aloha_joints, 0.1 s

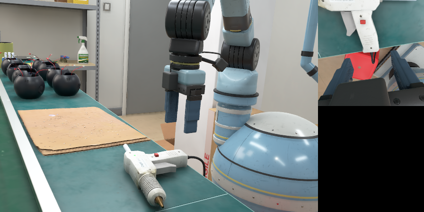R joints -79 39 7 91 -6 51 42, 245 707 104, 0 -1 -100, 72 -70 1, 70. Camera 102 1416 316, 26 -94 -24, -96 -28 6
[-1.374, 0.685, 0.116, 1.585, -0.098, 0.885, 0.727, 0.74]

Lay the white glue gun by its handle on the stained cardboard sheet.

[-1.373, 0.693, 0.114, 1.578, -0.099, 0.879, 0.727, 0.74]
